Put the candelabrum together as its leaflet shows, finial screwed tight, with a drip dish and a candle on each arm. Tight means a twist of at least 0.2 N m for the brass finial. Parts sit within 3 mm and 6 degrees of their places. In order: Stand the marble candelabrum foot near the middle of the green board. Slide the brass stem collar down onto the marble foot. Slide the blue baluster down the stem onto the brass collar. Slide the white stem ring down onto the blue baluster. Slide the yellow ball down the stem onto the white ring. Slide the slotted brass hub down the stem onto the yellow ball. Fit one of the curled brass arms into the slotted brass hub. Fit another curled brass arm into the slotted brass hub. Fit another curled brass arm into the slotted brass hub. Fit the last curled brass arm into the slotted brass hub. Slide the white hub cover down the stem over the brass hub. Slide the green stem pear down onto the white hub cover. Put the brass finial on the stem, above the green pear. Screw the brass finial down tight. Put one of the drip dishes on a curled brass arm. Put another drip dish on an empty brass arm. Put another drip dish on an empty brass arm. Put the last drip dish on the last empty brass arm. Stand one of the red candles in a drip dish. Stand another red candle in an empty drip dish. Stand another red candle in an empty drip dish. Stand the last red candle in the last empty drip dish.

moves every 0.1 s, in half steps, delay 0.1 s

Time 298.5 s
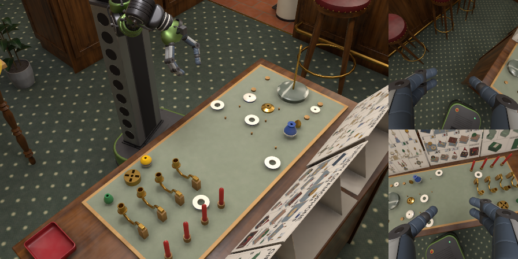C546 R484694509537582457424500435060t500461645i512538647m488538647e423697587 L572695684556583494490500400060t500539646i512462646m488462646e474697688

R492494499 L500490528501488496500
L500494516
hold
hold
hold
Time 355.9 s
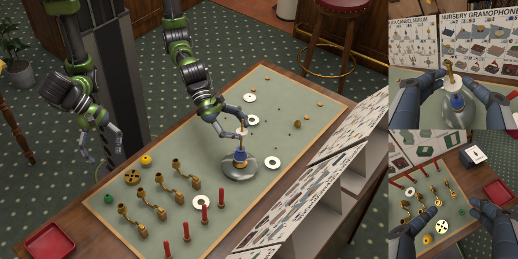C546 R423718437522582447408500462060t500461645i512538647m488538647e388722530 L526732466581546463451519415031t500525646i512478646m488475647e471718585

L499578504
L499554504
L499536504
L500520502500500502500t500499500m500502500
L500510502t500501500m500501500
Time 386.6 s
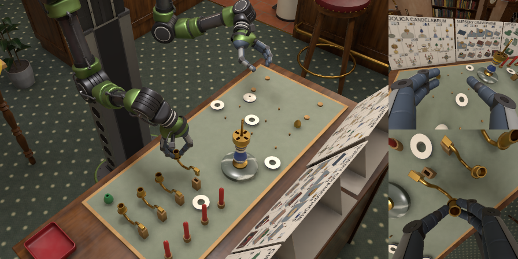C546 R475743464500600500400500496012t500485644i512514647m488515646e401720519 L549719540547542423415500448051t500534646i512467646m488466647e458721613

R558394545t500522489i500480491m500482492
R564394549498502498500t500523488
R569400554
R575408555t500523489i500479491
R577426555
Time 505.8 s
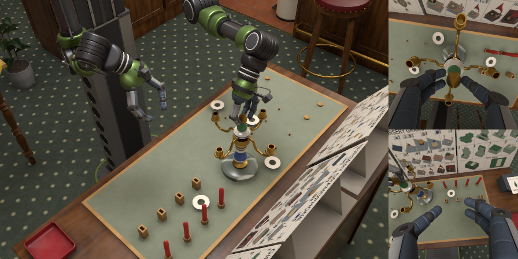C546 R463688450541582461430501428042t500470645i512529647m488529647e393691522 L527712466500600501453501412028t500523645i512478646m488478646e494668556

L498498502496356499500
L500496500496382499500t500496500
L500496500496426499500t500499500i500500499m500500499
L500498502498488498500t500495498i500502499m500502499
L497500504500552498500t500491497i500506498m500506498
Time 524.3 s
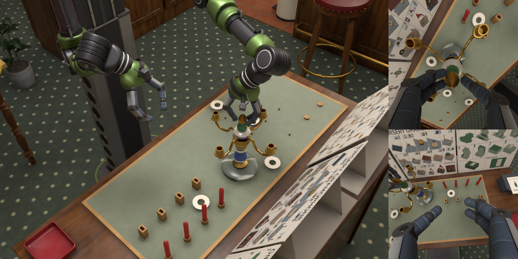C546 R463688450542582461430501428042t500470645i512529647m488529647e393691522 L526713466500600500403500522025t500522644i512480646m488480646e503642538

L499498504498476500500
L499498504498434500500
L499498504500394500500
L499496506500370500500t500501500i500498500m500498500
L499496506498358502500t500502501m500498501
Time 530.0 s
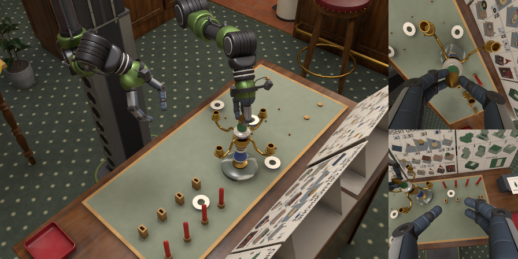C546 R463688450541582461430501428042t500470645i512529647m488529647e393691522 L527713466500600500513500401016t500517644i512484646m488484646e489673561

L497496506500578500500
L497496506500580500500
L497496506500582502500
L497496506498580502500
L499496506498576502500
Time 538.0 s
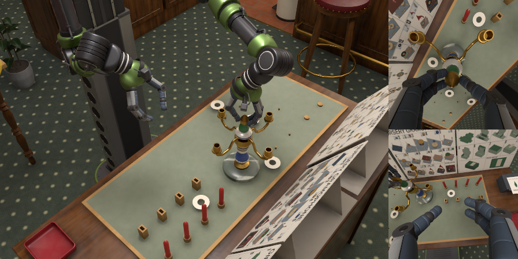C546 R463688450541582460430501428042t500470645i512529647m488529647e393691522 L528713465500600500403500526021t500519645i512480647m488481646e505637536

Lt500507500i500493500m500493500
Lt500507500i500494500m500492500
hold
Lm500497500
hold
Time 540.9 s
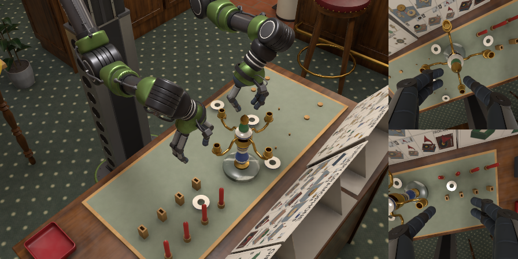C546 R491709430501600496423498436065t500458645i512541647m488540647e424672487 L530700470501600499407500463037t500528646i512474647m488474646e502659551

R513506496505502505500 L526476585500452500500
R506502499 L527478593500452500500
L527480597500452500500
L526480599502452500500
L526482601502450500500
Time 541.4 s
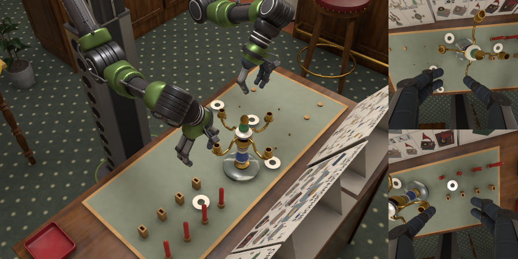C546 R493710430499600499423498436065t500458645i512541647m488540647e426670485 L536695488501600499425500434037t500528646i512474647m488474646e500671565

L528482603502450500500
L526484605502452500500
L526484605502452502500
L524484604502452502500
L524484604502452500500
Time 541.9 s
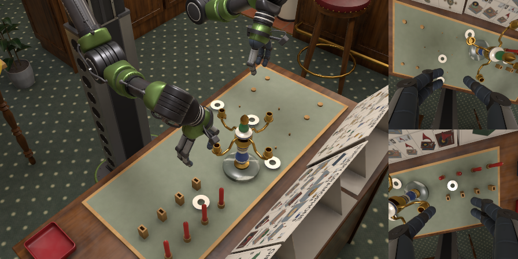C546 R493710430499600499423498436065t500458645i512541647m488540647e426670485 L542692509500600500452500412037t500528646i512474647m488474646e497679578

L524486604502452500500
L524486602500452500500
L522488602500452500500
L519488594500456500500
L516490583500460500500
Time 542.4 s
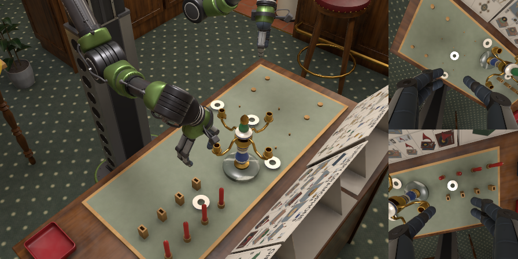C546 R493710430499600499423498436065t500458645i512541647m488540647e426670485 L547689529500600499484499401037t500528646i512474647m488474646e494684589

L513492566500468500500
L509494550502476500500
L505494533502484500500
L503496523502490500500
hold
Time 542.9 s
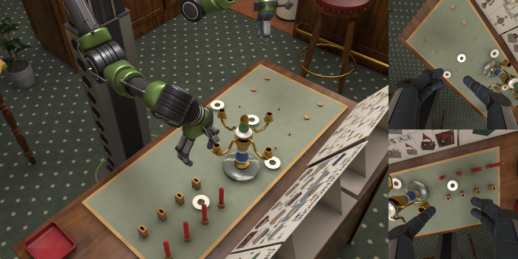C546 R493710430499600499423498436065t500458645i512541647m488540647e426670485 L549688539500600500501500400037t500528646i512474647m488474646e492686594

hold
hold
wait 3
L498500498
hold
hold
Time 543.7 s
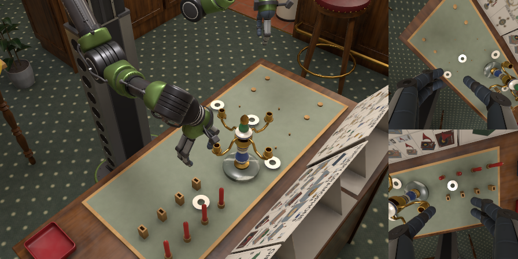C546 R493710430499600499423498436065t500458645i512541647m488540647e426670485 L550688539500600500502500400037t500528646i512474647m488474646e492686594

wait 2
R498500502 L498500502
R498506502e503504496 L498508502e502508498
R498518502e503516496 L498518502e502518498
R498532502e503530496 L498532502e502532498
R498544502e503542496 L500544502e502544498
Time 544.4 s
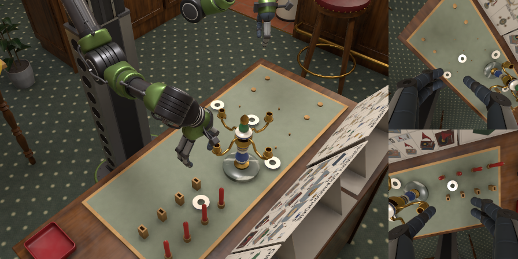C546 R493712430499600499423498436065t500458645i512541647m488540647e426672485 L549691539500600500502500400037t500528646i512474647m488474646e492688594

R500556502e502550498 L500556502e500552500
R500564502e502554498 L500564502e498556502
R500564502e502554498 L498564502e496558501
R498560502e502554498 L498560502e498556500
R498556502e502552498 L498556502e500556500
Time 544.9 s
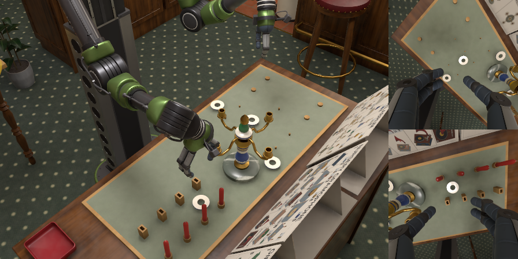C546 R493725430499600499423498436065t500458645i512541647m488540647e426684485 L550704539500600500502500400037t500528646i512474647m488474646e491700594

R498550502e503552496 L498552502e502554498
R498552502e503552496 L498552502e502554498
R498552502e503552496 L498554502e502554498
R498552502e503552496 L500552502e502554498
R498554502e503552496 L500554502e502554498
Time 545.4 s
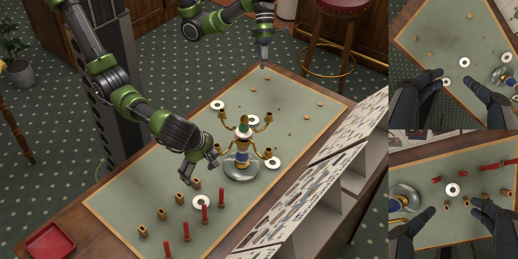C546 R493736430499600499423498436065t500458645i512541647m488540647e426695485 L550715539500600500502500400037t500528646i512474647m488474646e491711594

R498554502e503552496 L498554502e502554498
R498552502e503552496 L498552502e502554498
R498550502e503552496 L498550502e502554498
R500552502e503552496 L498552500e502554498
R500552502e503552496 L498552500e502554498
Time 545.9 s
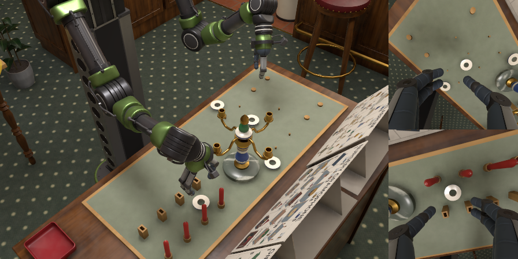C546 R493747430499600499423498436065t500458645i512541647m488540647e426706485 L550726539500600500502500400037t500528646i512474647m488474646e491722594

R500552502e503552496 L498552500e502554498
R498552502e503552496 L500552502e502554498
R498552502e503552496 L500552502e502554498
R498550502e503552496 L500552502e502554498
R498544502e503550496 L498544502e507552497
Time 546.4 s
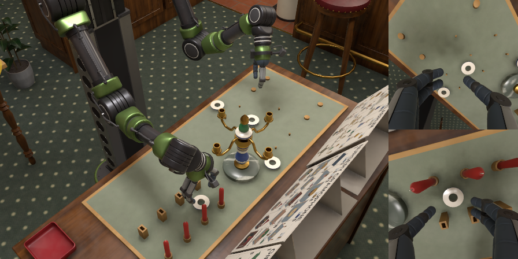C546 R493758430499600499423498436065t500458645i512541647m488540647e426717485 L550737539500600500502500400037t500528646i512474647m488474646e491733594

R498534502e503542496 L498534502e507544495
R498520502e503528496 L498520502e507528497
hold
hold
hold
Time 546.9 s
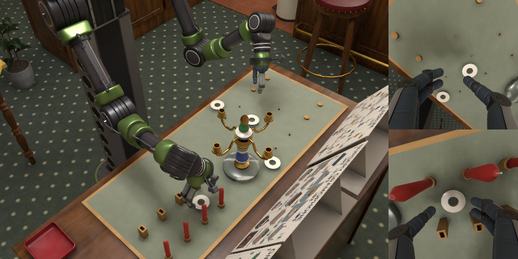C546 R493763430499600499423498436065t500458645i512541647m488540647e426723485 L550741539500600500502500400037t500528646i512474647m488474646e492739594

R500502502
R500510500
R498520500
R498530500
R498538500
R498532500
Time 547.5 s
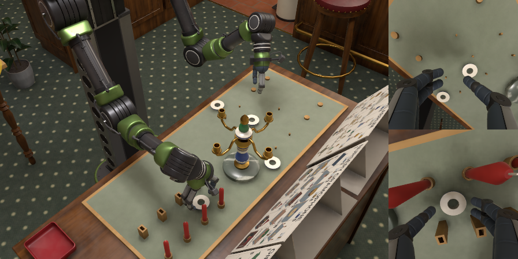C546 R493767429499600499423498436065t500458645i512541647m488540647e426723485 L550742539500600500502500400037t500528646i512474647m488474646e492739594

R498526502
hold
hold
hold
Rt500505501i500496500m500496500
Rt500512501i500488500m500488500
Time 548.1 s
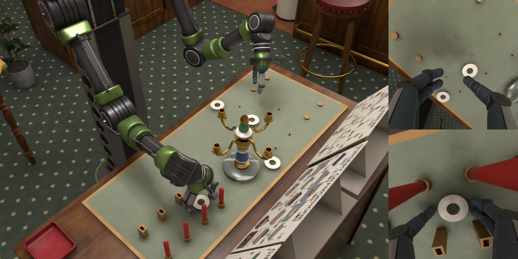C546 R493771429499600499423498436065t500458645i512540647m488540647e425724486 L549742539500600500502500400037t500528646i512474647m488474646e492739594

Rt500512500i500488500m500488500
R498502500t500512500i500489500m500489500
Rt500502499i500500499m500500499
Rt500507498i500497499m500497499
Rt500513497i500493498m500493498
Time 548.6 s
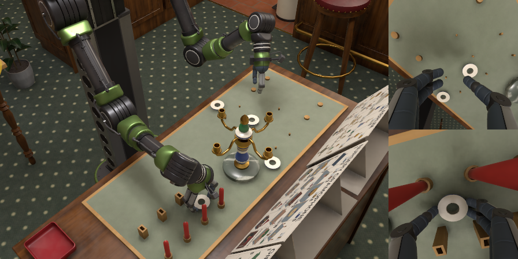C546 R493770430499600499423499436051t500465645i512532646m488532646e425724486 L549742539500600500502500400037t500528646i512474647m488474646e492739594

hold
Rt500514497i500489498m500490498
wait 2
R496496499m500490498
R496492499
R498482502
R501468504
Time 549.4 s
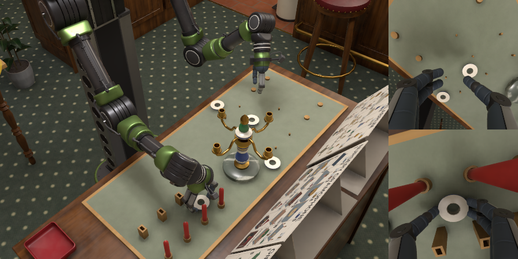C546 R493770429499600499423498436048t500466645i512532646m488532646e425724486 L550742539500600500502500400037t500528646i512474647m488474646e492739594

R513452508498504500500
R520436513498506500500
R522416515498512502500
R518398515500516502500
R513382510500522500500
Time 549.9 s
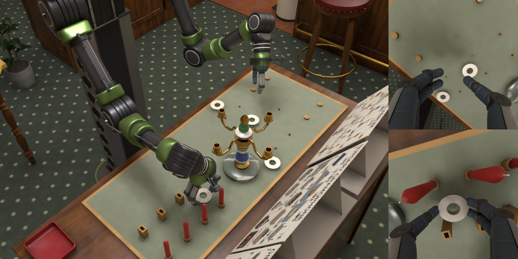C546 R496759431498600498420497440048t500466645i512532646m488532646e428722485 L550742539500600500502500400037t500528646i512474647m488474646e492739594

R509372507502528500500
R509366507502532498500
R510364514502536498500
R513370520502540498500
R516380529502542498500
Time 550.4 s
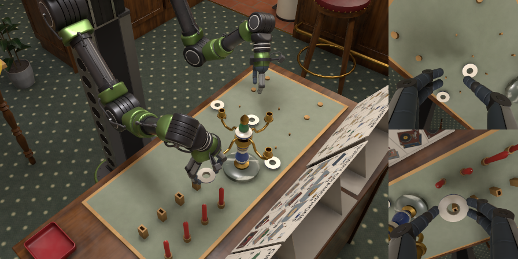C546 R498732433499600499409498458048t500466645i512532646m488532646e433717482 L549742539500600500502500400037t500528646i512474647m488474646e492739594

R517402535502540500500
R518426541500538500500
R520456545500534500500
R524478548500532500500
R522494544500526500500
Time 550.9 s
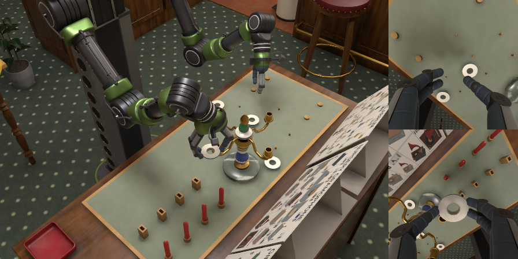C546 R502716440499600500401499484048t500466645i512532646m488532646e438715484 L550742539500600500502500400037t500528646i512474647m488474646e492739594

R521502537500520500500
R514504528500514500500
R509504520
hold
R501500504498502500500
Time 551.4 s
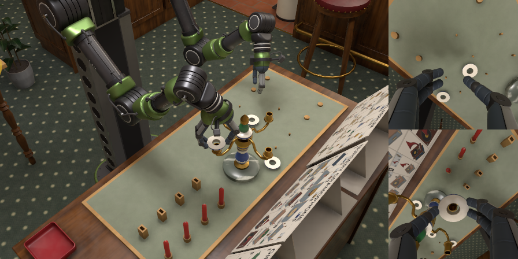C546 R506716446498600500400498496048t500466645i512532646m488532646e439716488 L550742539500600500502500400037t500528646i512474647m488474646e492739594

hold
R498498502
R498498502500500500500
hold
hold
R497500506
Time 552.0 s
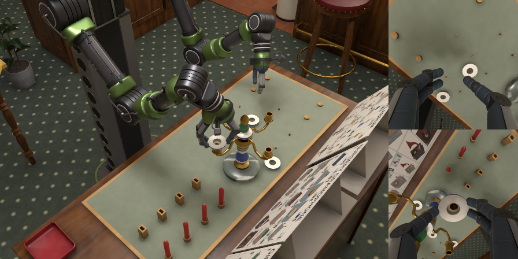C546 R506716447498600500400498496048t500466645i512532646m488532646e439716488 L550742539500600500502500400037t500528646i512474647m488474646e492739594

R496504512498500500500
R498512516498500502500
R498518516
R498520512498500502500
R497520508
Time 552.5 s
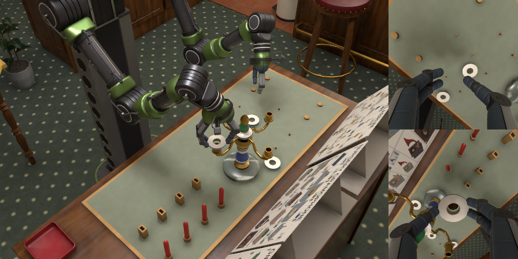C546 R506719449498600499400497497048t500466645i512532646m488532646e439718491 L550742539500600500502500400037t500528646i512474647m488474646e492739594

R497516504
R498512502
R498506502
hold
hold
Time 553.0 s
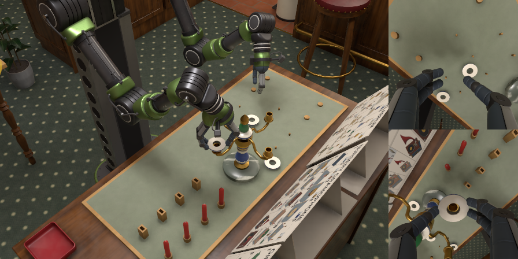C546 R506722449497600498400497497048t500466645i512532646m488532646e438720492 L550742539500600500502500400037t500528646i512474647m488474646e492739594

hold
hold
hold
hold
R498504500
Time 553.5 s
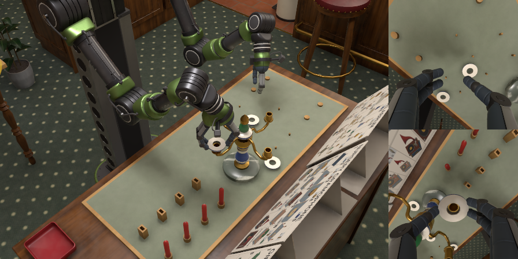C546 R506722449497600498400497497048t500466645i512532646m488532646e438720492 L550742539500600500502500400037t500528646i512474647m488474646e492739594

R498510502
R498518502
R498520502
R498518502
R498514502t500509499i500492499m500492499
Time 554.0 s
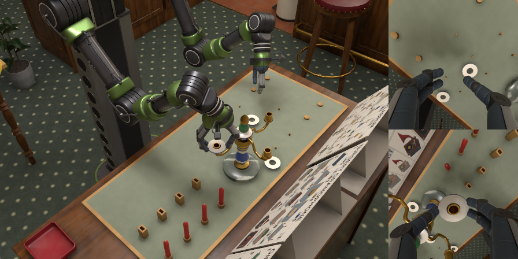C546 R506725449497600498400497497048t500466645i512532646m488532646e437721493 L550742539500600500502500400037t500528646i512474647m488474646e492739594

Rt500503500i500497500m500497500
Rt500499500i500501500m500501500
Rt500498500i500502500m500502500
Rt500497500i500503500m500503500
Ri500503500m500503500
R498500500t500498500
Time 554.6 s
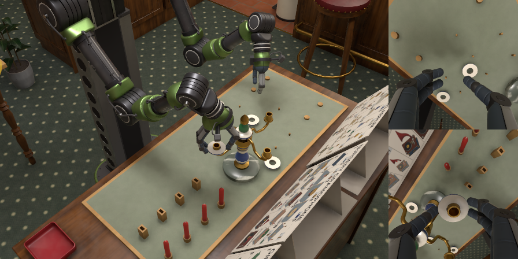C546 R506726449497600498400497497054t500463645i512535647m488534646e436722493 L550742539500600500502500400037t500528646i512474647m488474646e492739594

Ri500502500m500502500
Rm500502500
hold
Ri500501500
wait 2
R498490502t500496500i500504500m500504500 L492502501
R498478502 L485506504500504500500t500504500i500496500m500496500
R492464499500500498500 L471514506500508500500t500512500i500488500m500488500
R484454496498500498500 L454522508500512500500t500514500i500486500m500486500
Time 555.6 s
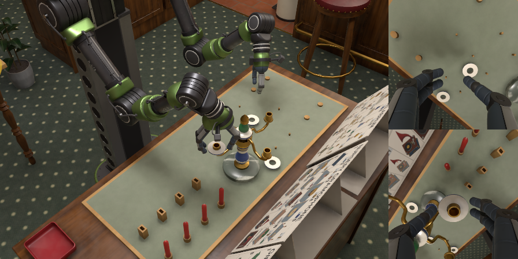C546 R506724449497600498400497496064t500459645i512540647m488540646e437721492 L548742539500600500501500400041t500530646i512472647m488472646e490740595

R465452489497498495500 L436532511500516500500
R444458482495496493500 L419542513500520500500
R418480478493492491500 L405550515500524500500
R400502480493492491500 L395556515502528500500
R389532488491490493500 L392556519502530500500
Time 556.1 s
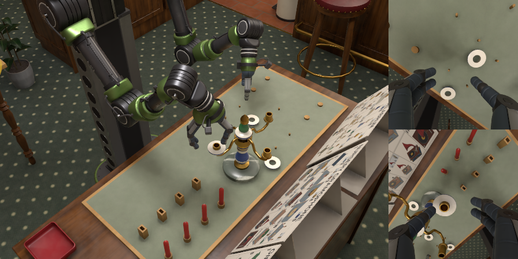C546 R497717446502600495400502494065t500458645i512540646m488541646e431723490 L534750542500600500488500401065t500542646i512460647m488460646e477744602

R385556498493488495500 L394554519502528500500
R389574511492486497500 L407548517500524500500
R395582517494486499500 L421540515500520500500
R408580523494488499500 L440530512500516500500
R420574523496490499500 L456524510500512500500
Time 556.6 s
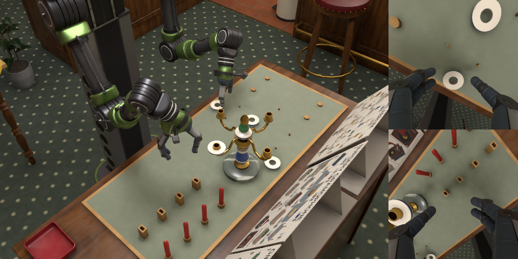C546 R475730446506599490401505485065t500458645i512541646m488541646e413735500 L515760545501600501470502405065t500542646i512459647m488460646e462745613

R437560519496492499500 L471516508500508500500
R454544514 L481510505500506500500
R468530510498496502500 L490504503
R481518507
R489510505
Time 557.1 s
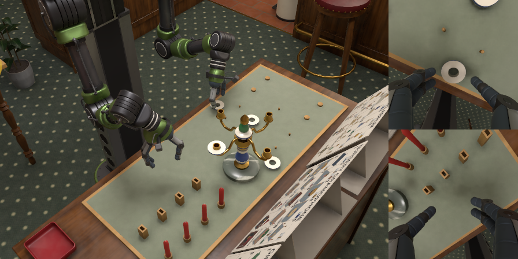C546 R464740449507599488402505480065t500458645i512541646m488541646e404740508 L510763546501600501465502406065t500542646i512459647m488460646e460744616

hold
hold
hold
L500508502
L502518500
L502530500
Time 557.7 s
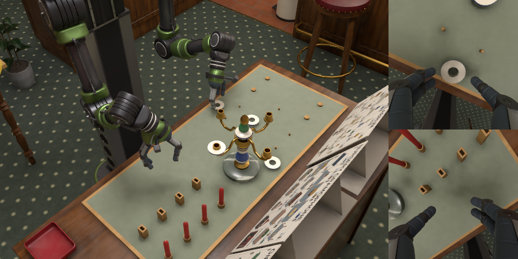C546 R463741449507599488402504480065t500458645i512541646m488541646e404740508 L510764546501600501465502406065t500542646i512459647m488460646e459744617

L502534500
L500532502
L500524502
L500514502
L500506502500500500500
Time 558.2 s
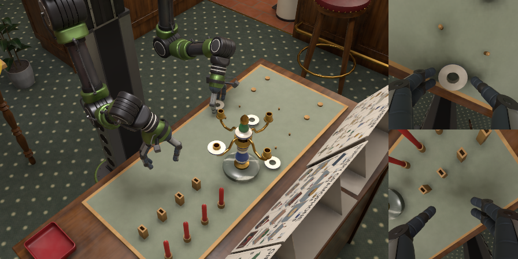C546 R463741449507599488402504480065t500458645i512541646m488541646e404740508 L510770546501600502465502406065t500542646i512459647m488460646e458744618

hold
Lt500496500i500504500m500504500
Lt500488500i500512500m500512500
Li500512500m500512500
L500502502t500488500i500511500m500510500
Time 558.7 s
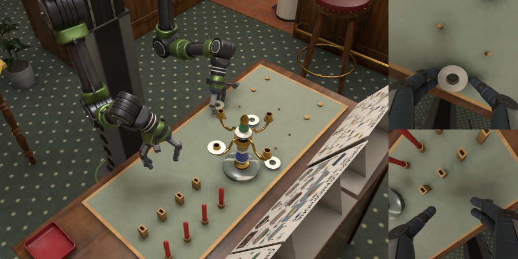C546 R463741449507599488402504480065t500458645i512541646m488541646e404740508 L510770545501600501465501406052t500536646i512468647m488468647e458744618

Lt500499499i500501500m500501500
Lt500493498i500503499m500503499
Lt500488497i500507498m500507498
Lt500484497i500510498m500509498
hold
Li500510498m500510498
hold
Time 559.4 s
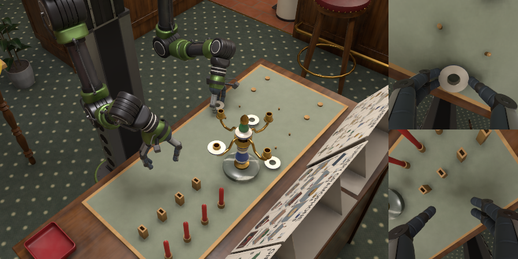C546 R463741449507599488402504480065t500458645i512541646m488541646e404740508 L510770545501600501465501406049t500535645i512469647m488469646e458744618

hold
L500496502
L500492502
L498478500
L499462496
L500442484498498500500
L502424470496496501500
L503406450494492501500
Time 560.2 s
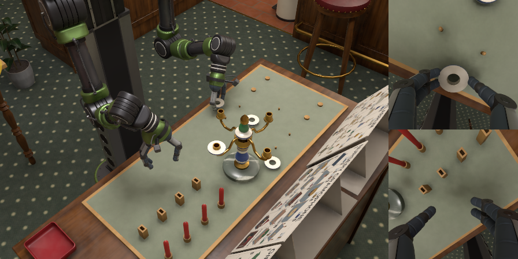C546 R463741450507599488402504480065t500458645i512541646m488541646e404740508 L510764544501600501466501406049t500535645i512469647m488469646e461745615

L506396432494490501500
L506390418492488503500
L506390412492486503500
L507392408490486503500
L505394406490486501500
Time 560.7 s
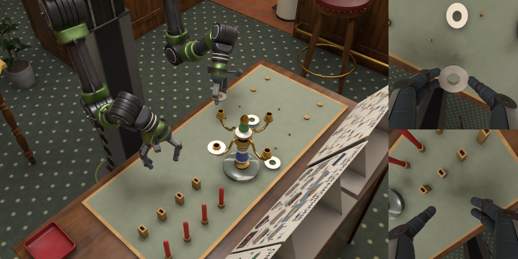C546 R463741449507599488402504480065t500458645i512541646m488541646e404740508 L512743529500600496473496404049t500535645i512469647m488469646e476743597

L506396402490486501500
L504398400492486501500
L505406394496486499500
L505416392500486500500
L503436391506486501500
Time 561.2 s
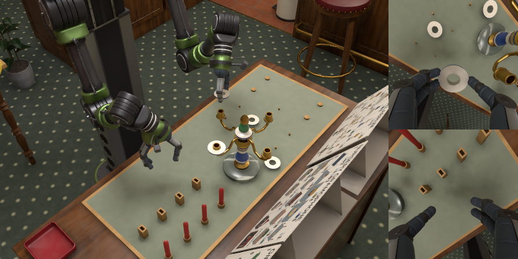C546 R463741449507599488402504480065t500458645i512541646m488541646e404740509 L513723508500600491483492402049t500535645i512469647m488469646e488734574

L502456399510488499500
L502478417512492500500
L501492439512494500500
L501500462510496499500
L499500478
